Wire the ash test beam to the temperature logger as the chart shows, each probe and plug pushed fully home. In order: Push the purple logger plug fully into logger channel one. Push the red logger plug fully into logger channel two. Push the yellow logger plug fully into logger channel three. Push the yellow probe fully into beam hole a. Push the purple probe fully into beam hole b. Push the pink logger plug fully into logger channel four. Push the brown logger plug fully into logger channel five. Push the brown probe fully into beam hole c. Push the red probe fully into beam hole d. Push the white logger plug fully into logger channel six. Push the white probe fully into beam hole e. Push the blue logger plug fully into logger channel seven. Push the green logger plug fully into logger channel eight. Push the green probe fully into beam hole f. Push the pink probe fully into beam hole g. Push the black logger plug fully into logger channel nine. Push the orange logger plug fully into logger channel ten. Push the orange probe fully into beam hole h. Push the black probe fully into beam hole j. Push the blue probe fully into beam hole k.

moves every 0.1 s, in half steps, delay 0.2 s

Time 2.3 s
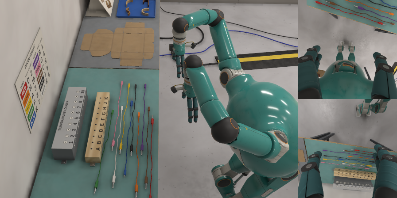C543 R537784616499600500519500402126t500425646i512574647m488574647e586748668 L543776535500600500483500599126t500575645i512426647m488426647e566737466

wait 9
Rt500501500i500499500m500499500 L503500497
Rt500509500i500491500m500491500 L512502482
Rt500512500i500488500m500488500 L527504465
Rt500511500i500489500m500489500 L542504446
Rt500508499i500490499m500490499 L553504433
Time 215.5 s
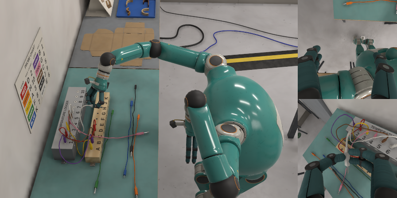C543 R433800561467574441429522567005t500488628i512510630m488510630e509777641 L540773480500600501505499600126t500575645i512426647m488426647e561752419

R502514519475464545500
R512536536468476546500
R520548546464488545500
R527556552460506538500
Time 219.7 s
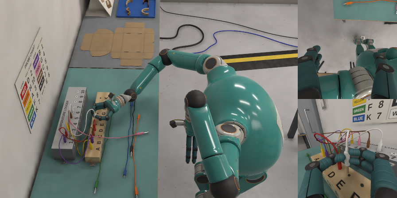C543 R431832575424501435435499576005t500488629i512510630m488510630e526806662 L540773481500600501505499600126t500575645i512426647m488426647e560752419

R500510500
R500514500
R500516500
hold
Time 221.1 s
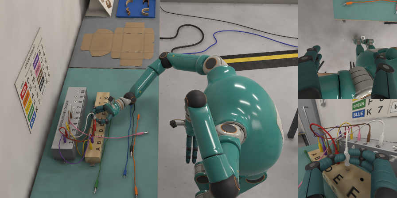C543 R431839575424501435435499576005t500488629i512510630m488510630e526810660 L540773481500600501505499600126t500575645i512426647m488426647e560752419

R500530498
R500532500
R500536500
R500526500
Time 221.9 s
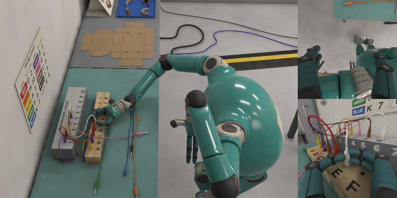C543 R431842575424500435435498576005t500488628i512510630m488510630e526812659 L540773481500600501505499600126t500575645i512426647m488426647e561752419

R500510498t500501500i500499500m500499500
R500504498t500498500i500501500m500501500
R500500498t500497500i500503500m500502500
Rt500497499i500504499m500503499
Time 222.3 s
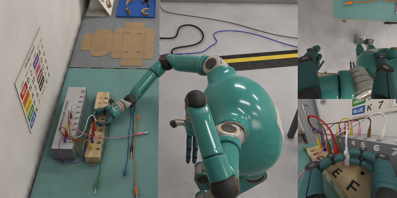C543 R431842575424501435435499576008t500486629i512511630m488511630e526812660 L540773481500600501505499600126t500575645i512426647m488426647e560752419

Rt500494500i500506500m500507500
Ri500506500m500507500
R501500502t500498501i500504501
R508498508
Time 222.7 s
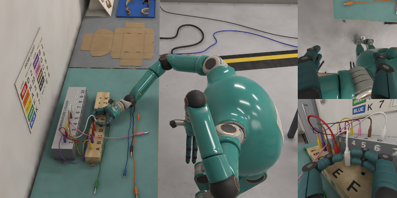C543 R431842575424502435435499576019t500481629i512517630m488517630e526812660 L540773480500600501505499600126t500575645i512426647m488426647e560752419

R519496517m500500501e510486519
R530486528502498499500
R539474536507496498500
R547456542516492494500
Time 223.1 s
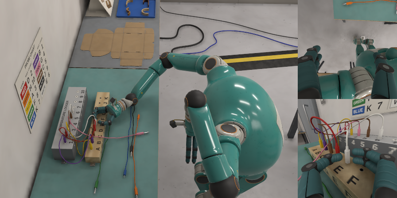C543 R435841579424502435435498576021t500481630i512518630m488519631e529809664 L540773480500600501505499600126t500575645i512426647m488426647e560752419

R553440544526486488500
R551428535535478482500
R547430518543474477500
R540440487540474473500e504418507
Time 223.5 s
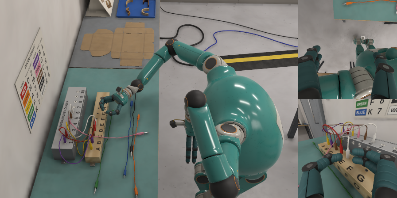C543 R446829587432521430427491568021t500481630i512518630m488518631e537791676 L540773481500600501505499600126t500575645i512426647m488426647e560752419

R534452455533478465500e479444485
R528470428522490454500
R523482413511504447500
R522496409501518445500
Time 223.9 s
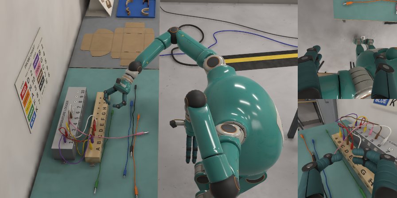C543 R454819579452553430417498555021t500481630i512518630m488518631e533777674 L540773481500600501505499600126t500575645i512426647m488426647e561752419

R524502411493530443500
R523506415488540446500
R522506419488544450500e455476438
R521508423485548451500
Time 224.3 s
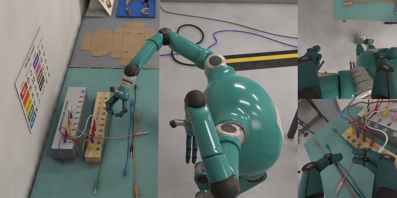C543 R459820560464567435436532569021t500481630i512518630m488518631e521771660 L540773481500600501505499600126t500575645i512426647m488426647e560752419

R519506429482552455500
R518508434482552455500
R518506436480552456500
R518506436480552456500
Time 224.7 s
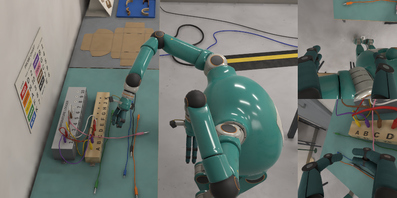C543 R463822544465572440479557580021t500481630i512518630m488518631e512769648 L540773481500600501505499600126t500575645i512426647m488426647e561752419

R517506438482552456500
R517504440484552455500
R516506442486552455500e480502440
R516508444488554456500
